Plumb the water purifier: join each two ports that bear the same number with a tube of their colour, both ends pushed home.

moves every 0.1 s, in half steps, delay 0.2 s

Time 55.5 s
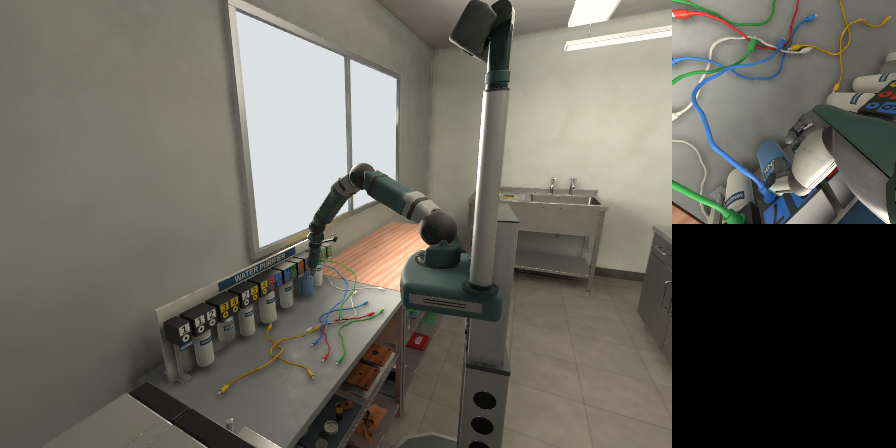C514 R472641605506569572456567440017t517525606i517569607m506544574e523523542

R522544387494546532500
R519540397494548535500
R516534412491550537500
R513524437489550539500
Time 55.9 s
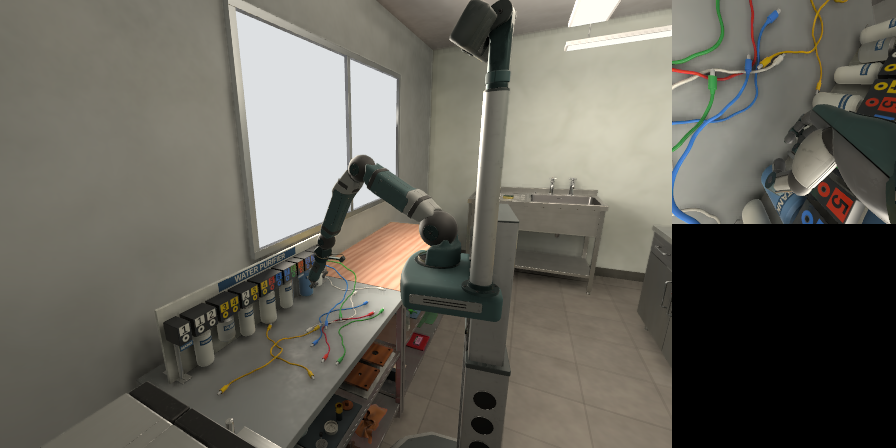C514 R477650583513573567425552458016t517525606i517569607m506544574e521517535

R509518456488550537500
R512528443485548539500
R516542422483544541500
R517544424482536536500
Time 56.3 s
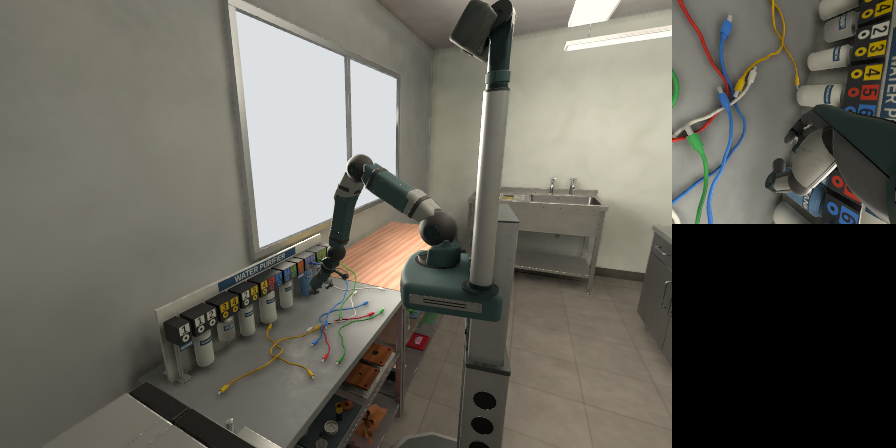C514 R479655570514582555404526485016t517525606i517569607m506544574e519518533

R513538442486528531500
R507528467490522523500
R505518484492516516500
hold
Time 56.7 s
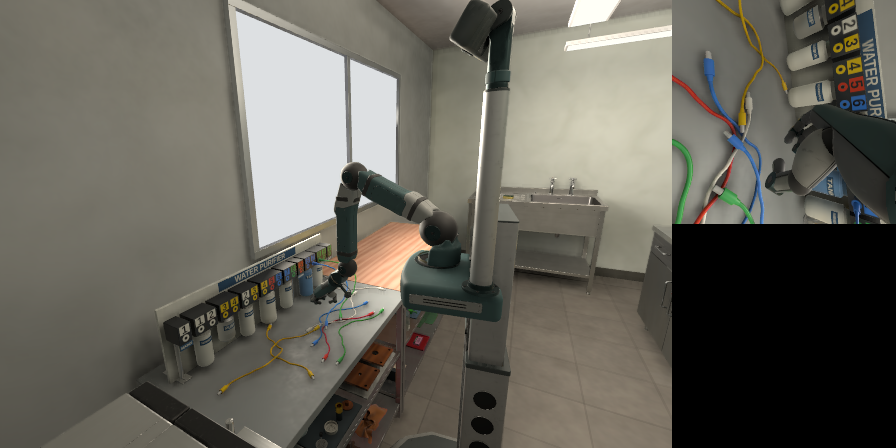C514 R482663558506589545400505504016t517525606i517569607m506544574e515524533

hold
R498500501500500500500
hold
R500504500t501503500i501496500
R500522497502498499500
R500544497503496500500i500496500
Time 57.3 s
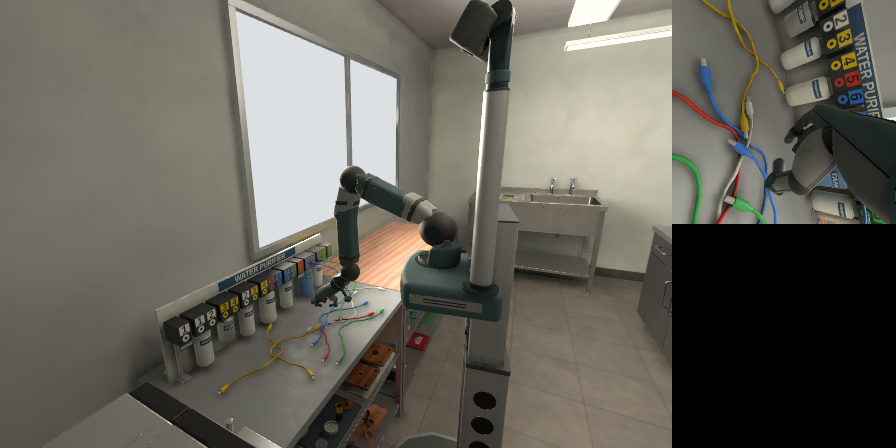C514 R482664557504590543400500509016t517525606i517569607m506544574e513527533

R499564498504496499500t500500499i500499500
R500572500504496499500t500507497i501493497m500500498
R502566499503496500500t500501499i500498499m501500500
R502552499t500507498i501492497m500500498
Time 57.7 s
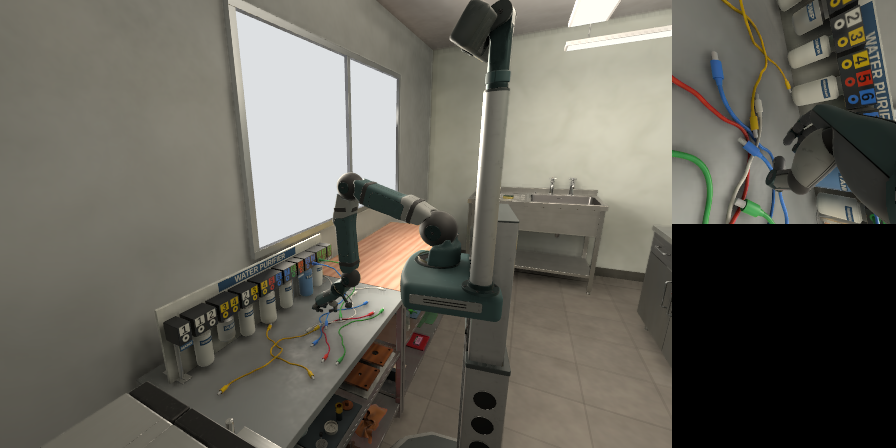C514 R482674557503590544400500507012t518528606i518565607m506544574e509539535

R500536497t500498502i499503502m500500501
R499524498
R500512500500500500500
Rm500500501
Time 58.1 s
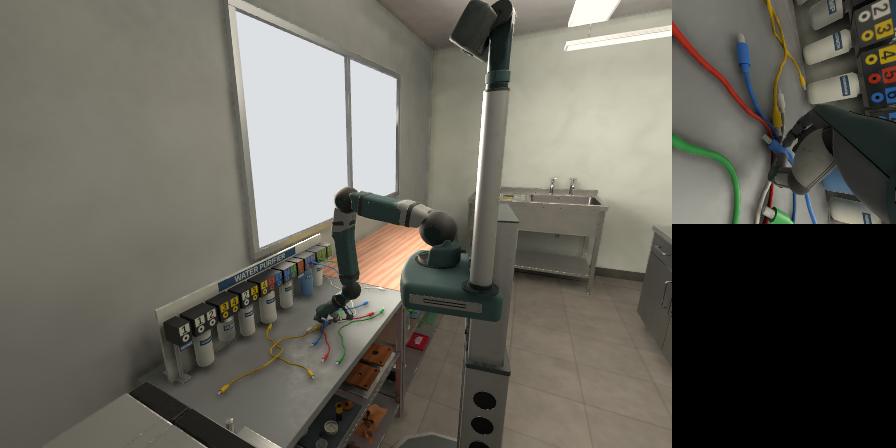C514 R482683557503589546400500506004t518532605i518560605m506543573e508546536

hold
Ri500502501
hold
hold
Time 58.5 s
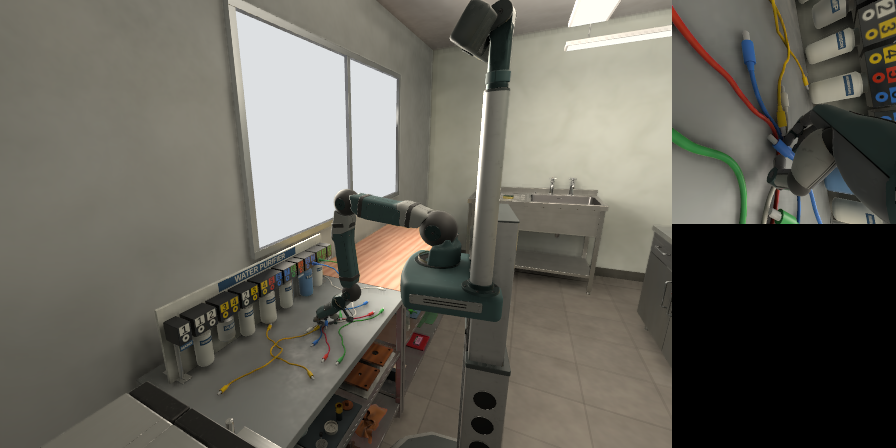C514 R482685557503589546400500506009t517529606i518564607m506543574e507548536

Rt500503500i500499501
Rt500504498i500497499m500500499
R500502500496504501500t500503500i500498501m500501500
R501502502491508502500t501506498i501494498m500500499
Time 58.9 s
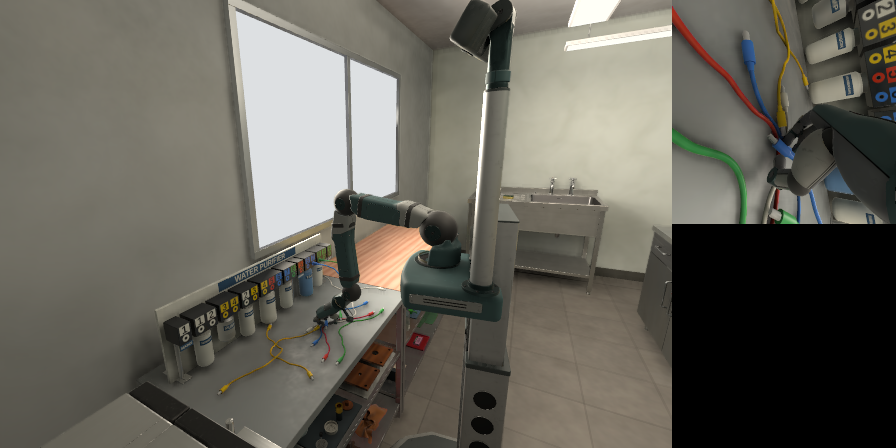C514 R482685557503589546400500506007t518531606i518563607m506543574e507548536

R501500502484516502500t500499500i500500501m500500501
R500502500478522501500t500504498i501495498m500500499
R500502500477526503500t500504499i501495498m500500497
R498502501476528505500
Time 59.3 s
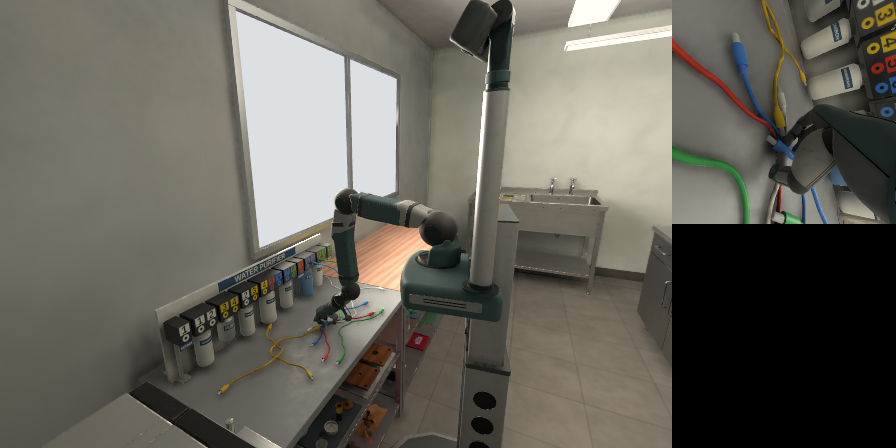C514 R482685556505593536401500516004t518533605i518561607m506543574e508546537

R497502500476528505500t500502499m500500497
R499502498479528506500t500501500i500497500m500500497
R499502498480528507500t500501500i500498500m500500497
R499502498480528507500t500501500i500499500m500500497
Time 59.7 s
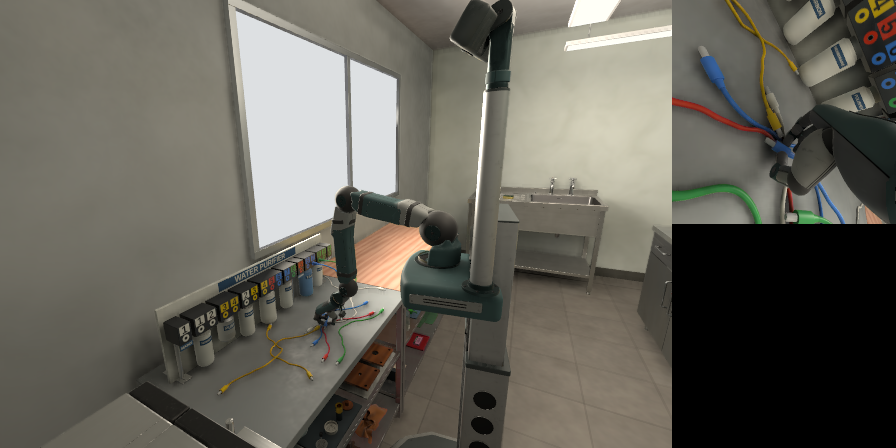C514 R482685556507598519406500535002t517534605i518559607m506544570e509545537

R497502500480528510500i500499500
R497502500480530510500m500500501
R497504500481530512500t501501500m500500502
R499504498483528511500t501500500i500500501m500500503
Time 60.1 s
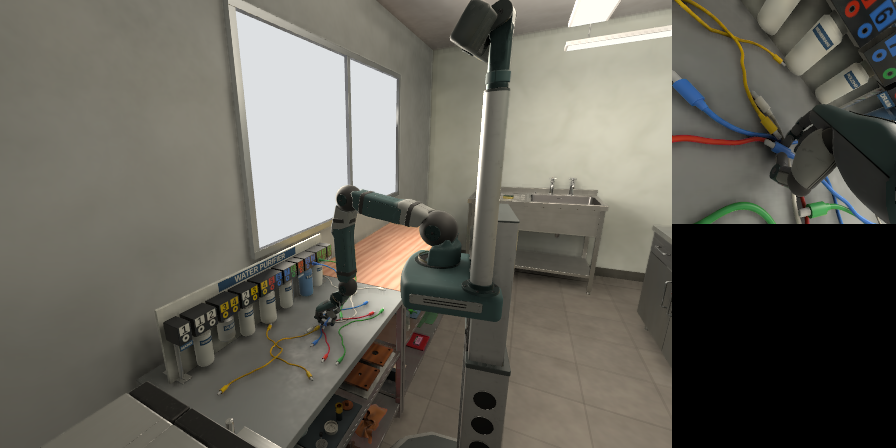C514 R481685555503600506414500551002t517534606i518559607m506544567e509544538

R499504498484528512500m500500503
R499504498484530515500
R499504498484530515500m500500502
R500504500485526514500
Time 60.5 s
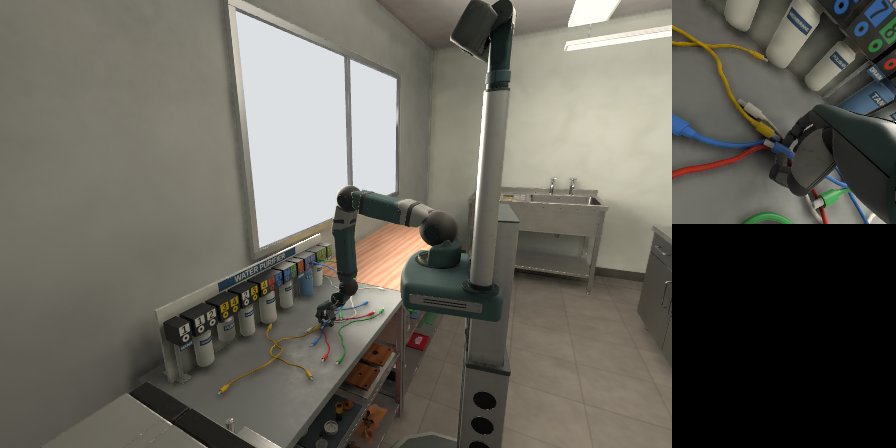C514 R481685554495600494426500567003t517533606i518559607m506543570e510545538

R500504500492516509500
Rm500500501
hold
R500504500500500500500
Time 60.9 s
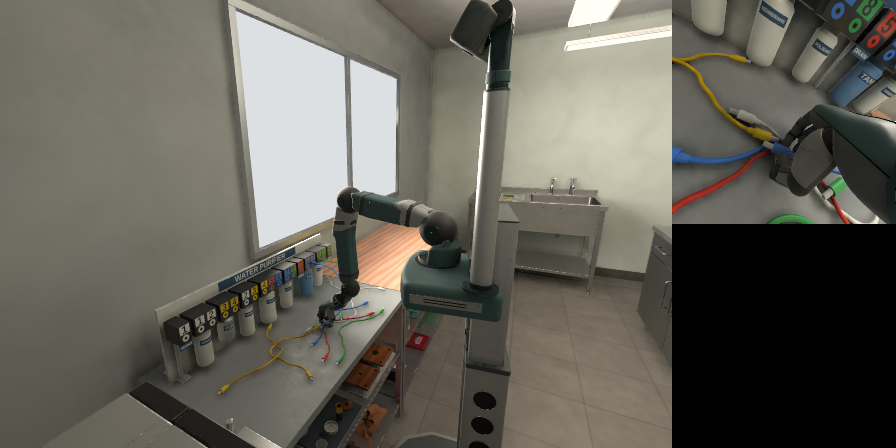C514 R480685553485598488437500578003t517533606i519559607m506543572e510546539

Rt500502499i500499500
Rt501509496i501493497m500500499
Rt502516491i503486492m500500497
Rt503521487i504482488
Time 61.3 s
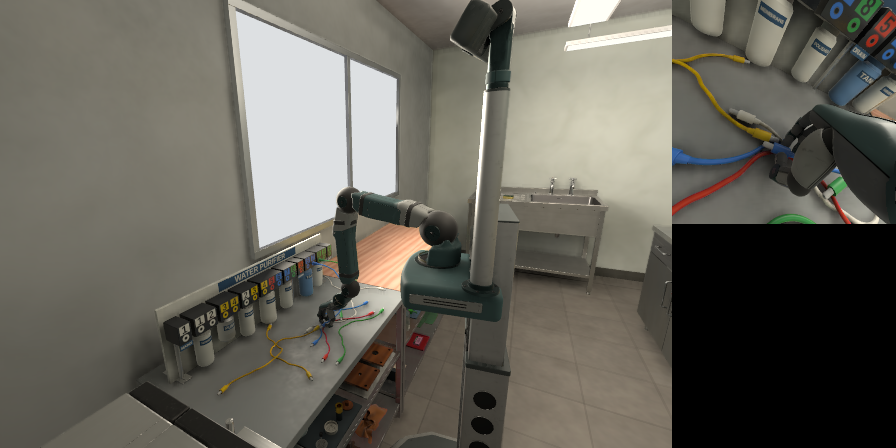C514 R480685553485598488437500578002t517534606i519559607m506543572e510546539

Rm500500497
Ri504482489m500500497
R500502500t502520488m500500497
R501500502497504500500m500500497
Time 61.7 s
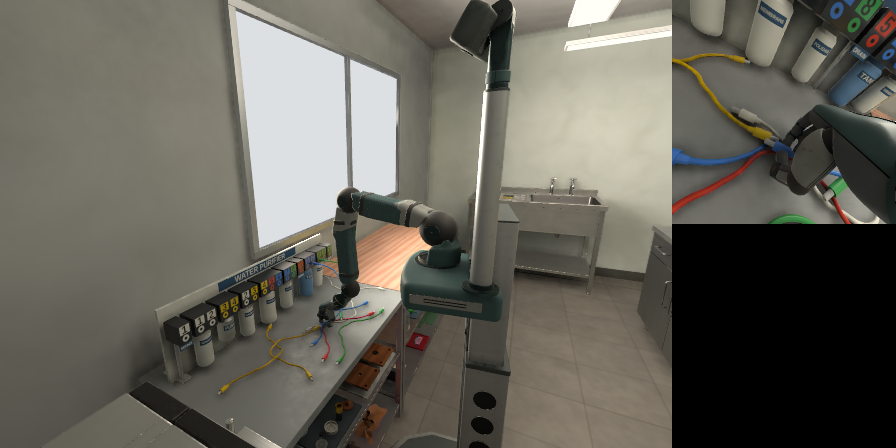C514 R480685553485598488437500578000t518536605i518558607m507543568e510546539

R500496503493508500500
R498492504488514501500i504481488m500500497
R495484506484520502500
R490474510481524502500
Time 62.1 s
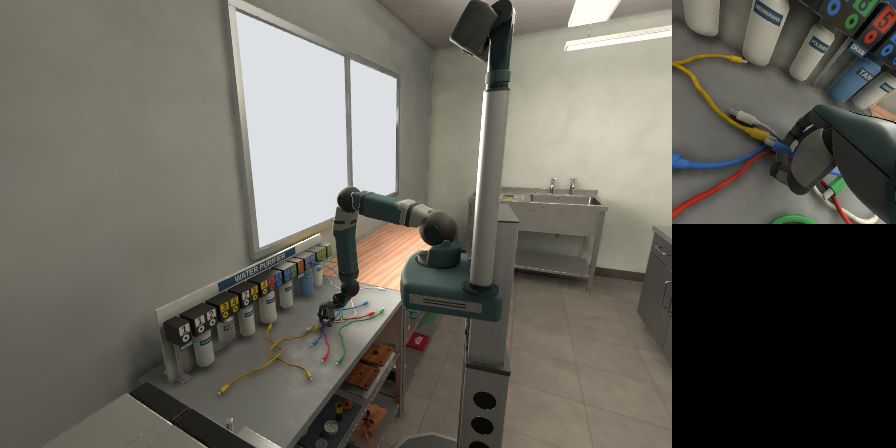C514 R480685554484597484442504581000t518536606i518559607m507543565e510545539

R487464513478528501500m500501499
R482458516478530501500
R479458519477530500500
R479462519477530500500
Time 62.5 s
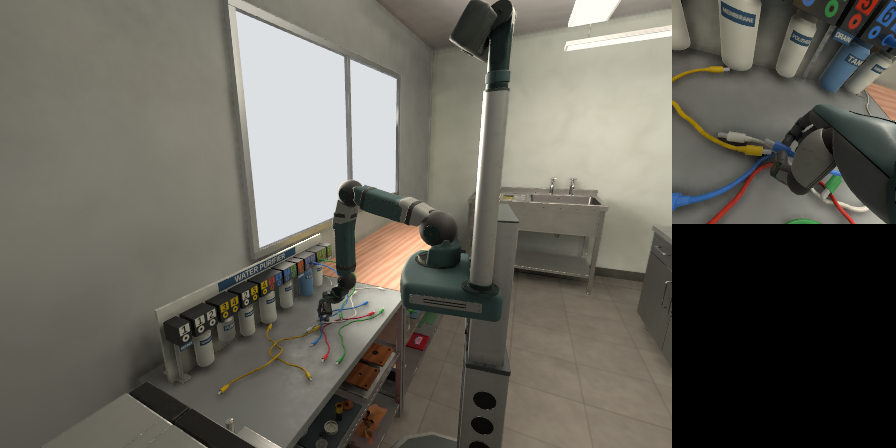C514 R477678556479594474458515589000t518536606i519559607m507544563e512538539

R482466516479532499500
R481466517480532500500
R477464520480532500500
R474464522482532499500
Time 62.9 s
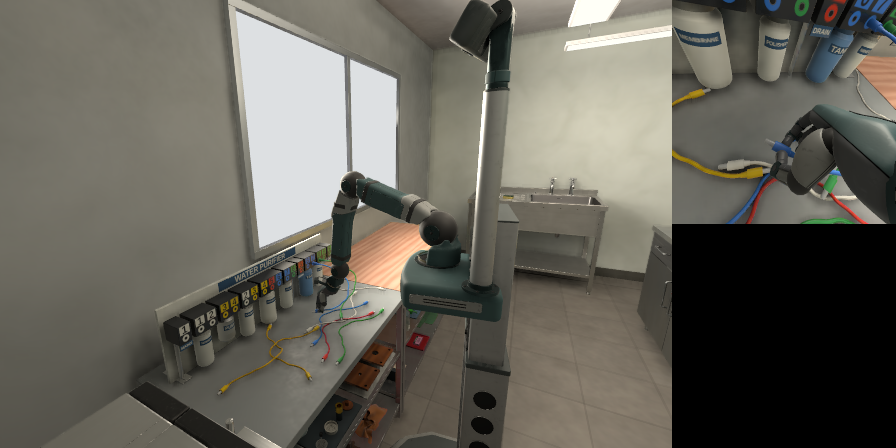C514 R474671558473590466475528593000t518536606i519559607m507544563e514532538

R471462525480532497500
R467460526480532497500
R465456527483532498500
R463456528483534498500
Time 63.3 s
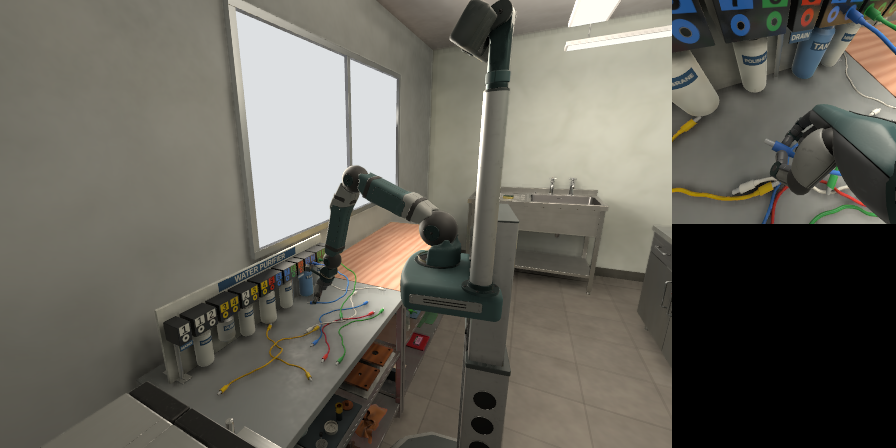C514 R467662563464584460499543591000t518536606i519559607m507544563e516526536

R462456529482534496500
R462456529484534495500
R461456528485534497500
R459456529486534495500
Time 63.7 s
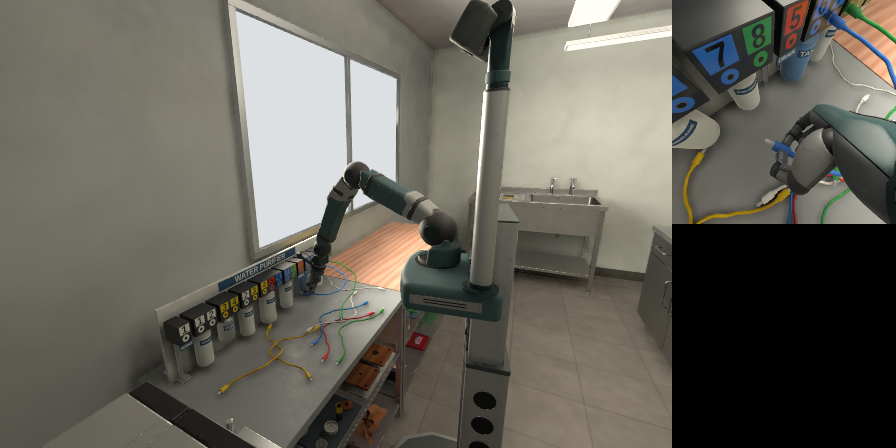C514 R459653569456580459521553582000t518536606i519559607m507544563e517523535

R459460529485532494500
R464468525488528494500
R471478518491524494500
R481488512493518498500
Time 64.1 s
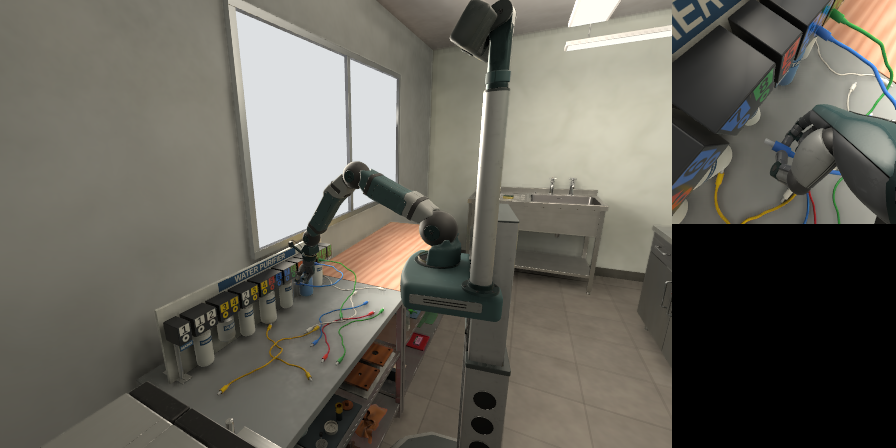C514 R450645575450578462541559569000t518536606i519559607m507544563e516524535

R488496507496512498500
R494500505
hold
R500500500
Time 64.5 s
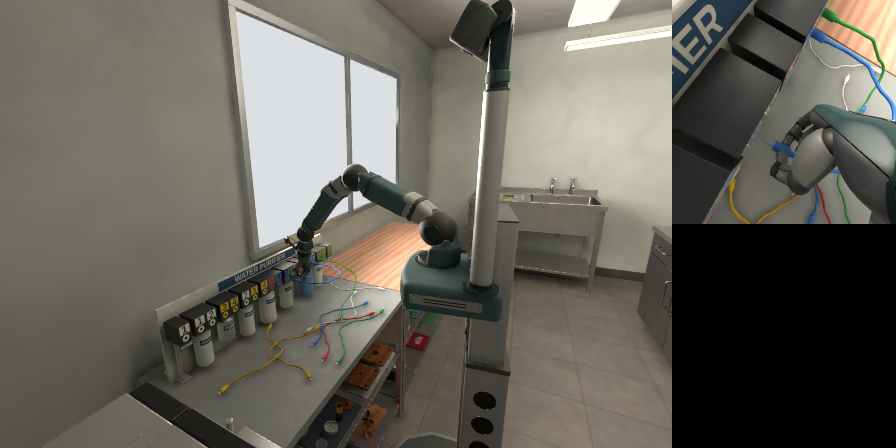C514 R447643576448578464548561563000t518536606i519559607m507544563e515526535

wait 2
R497500502
R492498506501498502500
R489498506
R489498506501498502500
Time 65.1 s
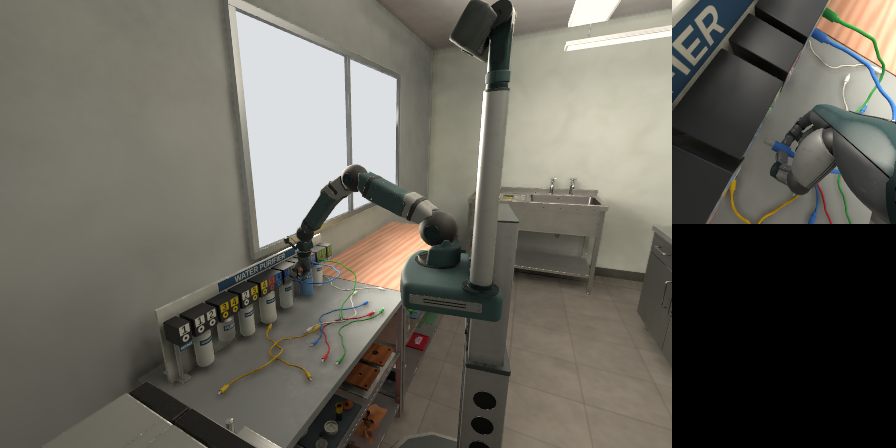C514 R447644577448578464548561563000t518536606i519559607m507544563e515526535

R491500504
R490498507
R489498506
R489500506
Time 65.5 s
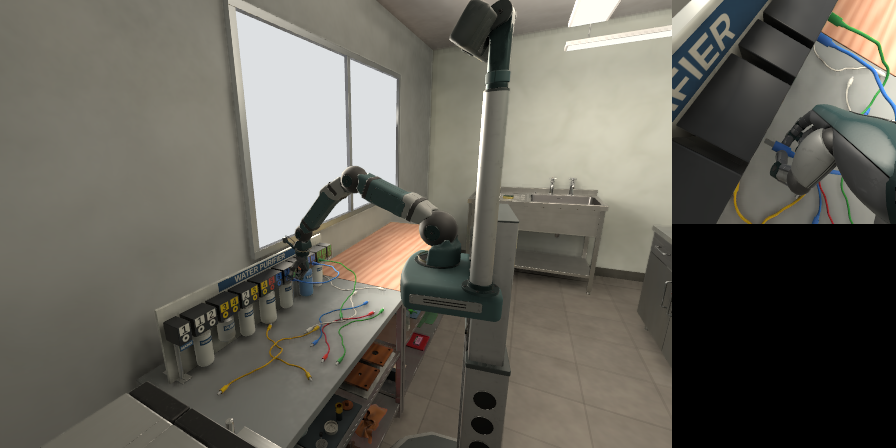C514 R445643578448578464546561565000t518536606i519559607m507544563e515527536

R489500506
R486500508
R485500509
R483500508
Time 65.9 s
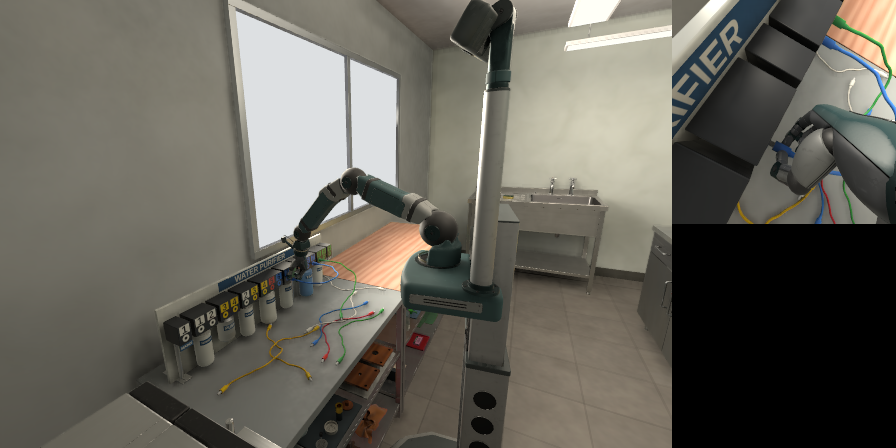C514 R443643579448578464546561564000t517536606i518559607m507544563e514529536

R483498508
R500502500500500500500
R500500500
hold
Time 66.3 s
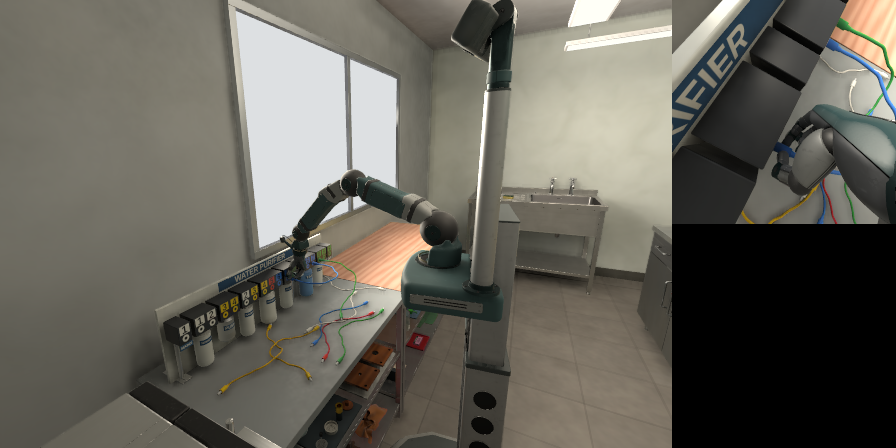C514 R442643580448578464547561564000t516537605i518559608m507544563e513530536

hold
hold
hold
R491500504499500498500
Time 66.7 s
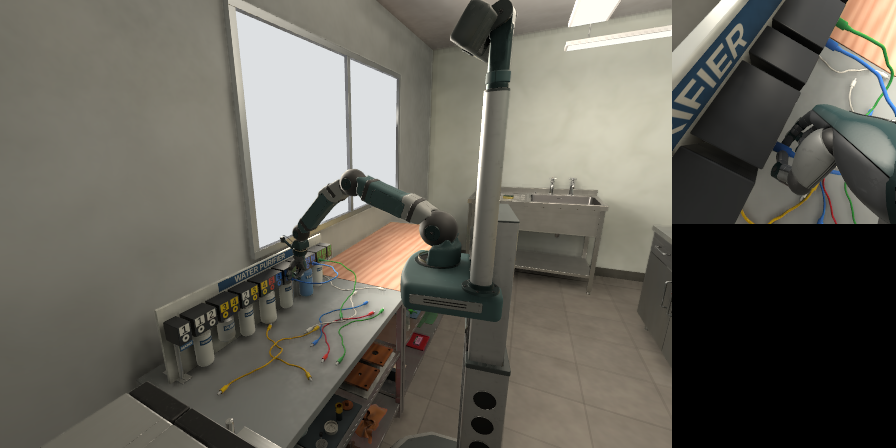C514 R442643580448578464547561564000t517536606i519559608m507544563e514530536

R483500508498502497500
R477498510
R473500513
R471498512
R475496507
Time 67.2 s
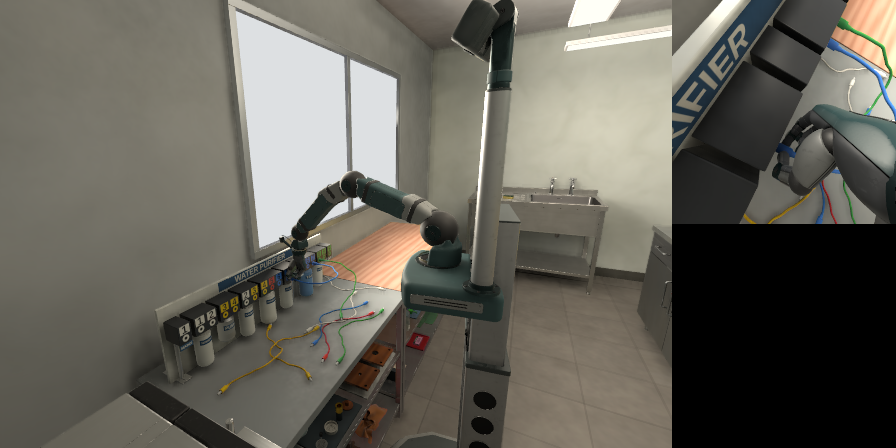C514 R441643580449578463548561563000t515537605i518559608m507544563e513533537

R476496505
R476494505
R481496505
R487496503
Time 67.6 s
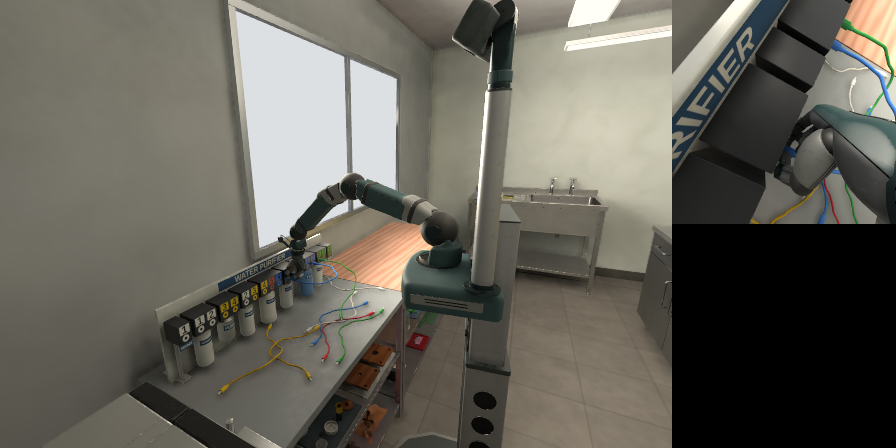C514 R440643580449578463549561562000t514538605i518559608m507544563e512534537

R492498503
R500498503
R504498499
R508500497
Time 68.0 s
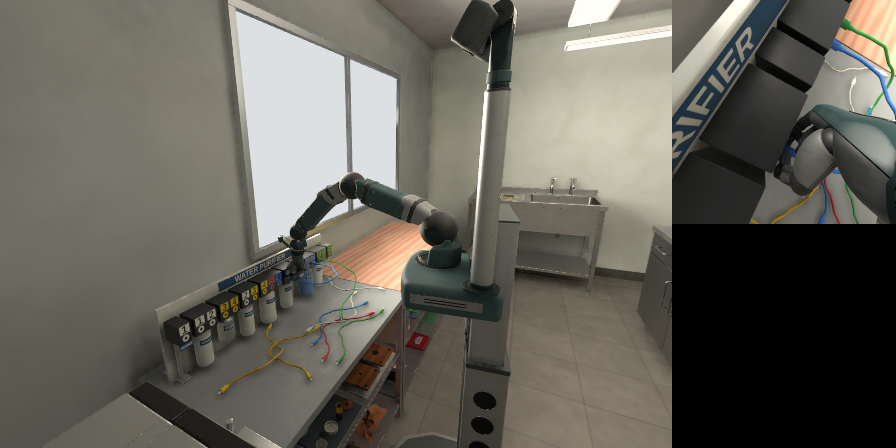C514 R440643580449578464549561562000t514538605i518559608m507544563e512533536

R508500497
hold
hold
Rt503515491i503484491m500501500
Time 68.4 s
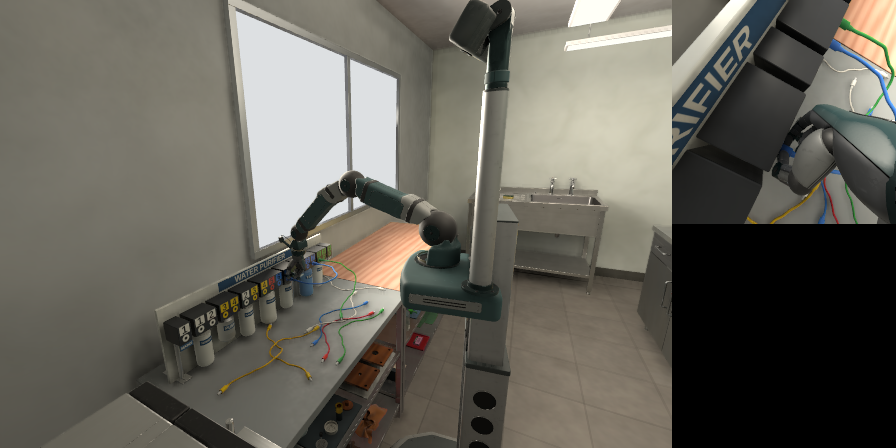C514 R441643580449578464548561563000t517537605i519559608m507544563e513531536

R507500500t501505497i501494497m500501500
Rt500499500i500501500m500499500
Rt500497501i500503500m500499500
R504500499t500496501i500505500
R504498502t500492499i499510500m500499505
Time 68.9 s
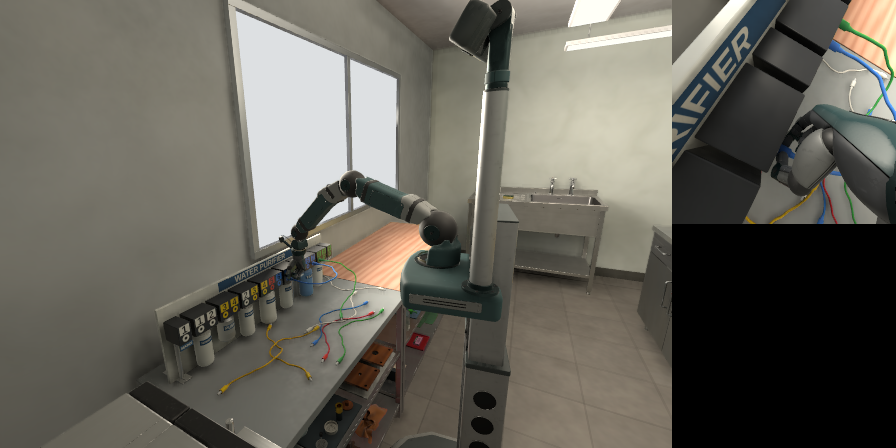C514 R441643580449578464548561563003t517535606i518560608m507544563e513531536

R509490506500502500500t500490500i499508500m500500506
R516480508500504500500t500493500i499504500m500501507
R529470508500504500500t500497501m500500506
R536466508m500500505
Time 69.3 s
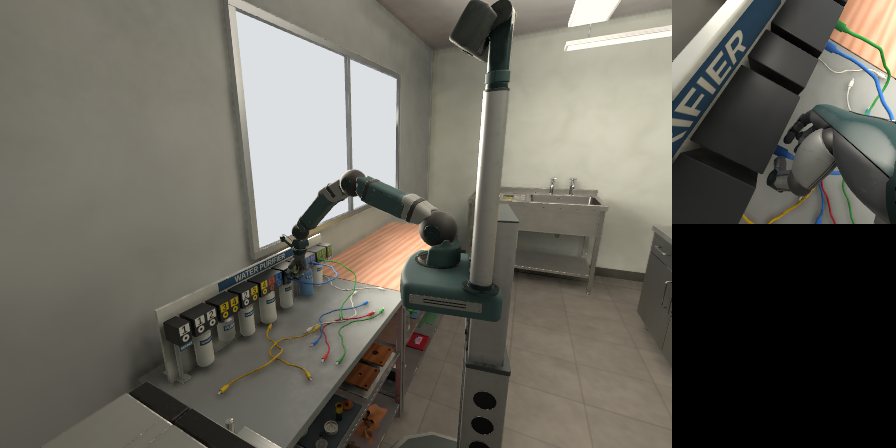C514 R443641581449578464549561563016t517525606i518569608m507544569e514529537

R528472506504492502500
R515482503507480502500
R510486500511468504500m500500501
R513482497516458505500
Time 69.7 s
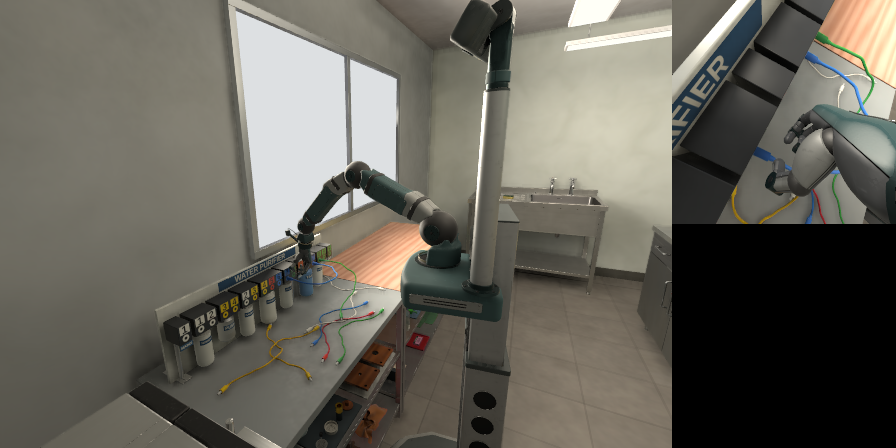C514 R449636582450578463545560567016t517525607i517569608m507544573e518522536

R525474493521448504500
R534468489525442503500
R543464484528442504500
R551464481530442502500
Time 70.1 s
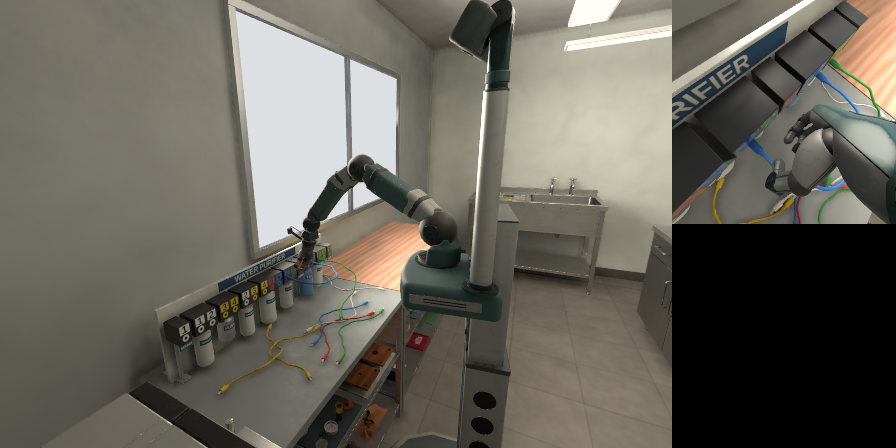C514 R453632581459581459521552583016t517525607i517569608m507544574e521518535

R559466478532442498500
R563468474533442497500
R566474472535444496500
R568480470535446493500
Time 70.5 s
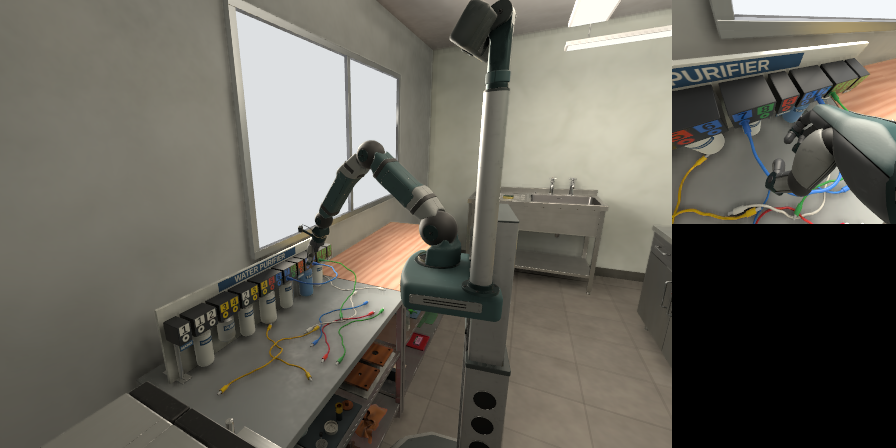C514 R466625577476591466479530593016t517525607i517569608m507544574e531503530

R571486471537446492500
R570492469538446491500
R568502470540448490500
R566512472540450487500
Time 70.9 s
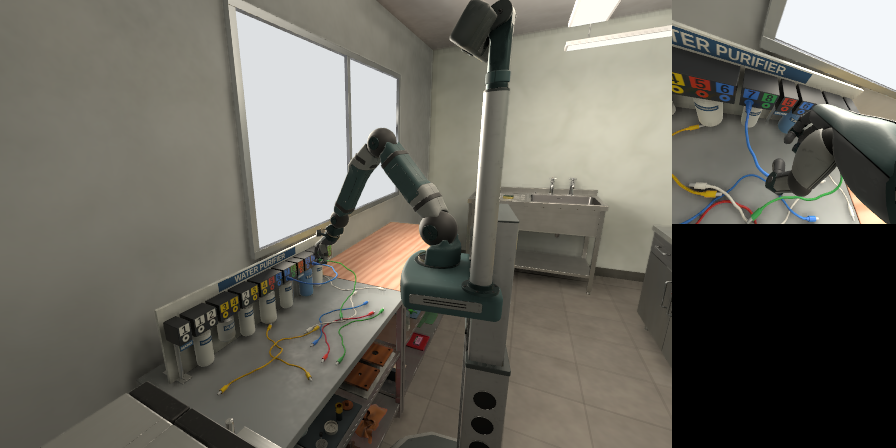C514 R481622572491598485446507584016t517525607i517569608m507544574e539494524

R565522473542452486500
R562530475543452484500
R555544480545454483500
R547556486547456482500
